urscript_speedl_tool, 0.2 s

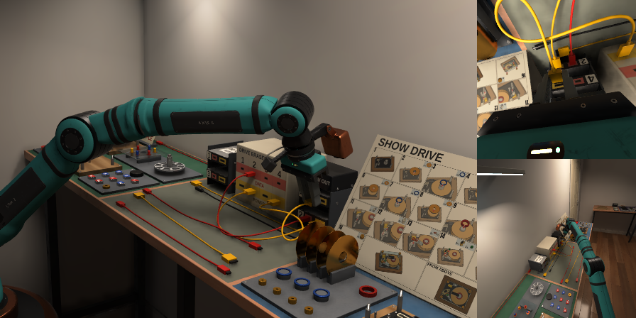R 189 466 1355, 27 94 20, -60 0 80, 23. Camera 576, 1 27 96, 100 -3 0

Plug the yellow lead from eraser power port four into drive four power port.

speedl(in_tool([-0.022, 0.001, 0.009, 0.00, 0.00, 0.00]), a=5)
rq_move(254)
